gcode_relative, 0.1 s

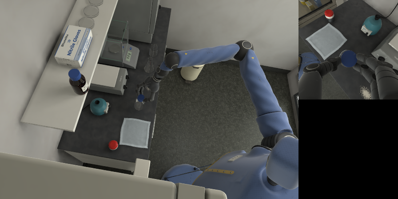R 779 60 1079, 3 48 -88, 100 -2 2, 34, tips 0 -29 176, 15 31 178, -15 24 177. Camera 339 452 2285, 30 -31 -90, -59 -81 8

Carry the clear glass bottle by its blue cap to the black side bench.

G91 G1 X0.1 Y-0.3 Z-8.9 A0.0 B0.0 C0.0 S19.1
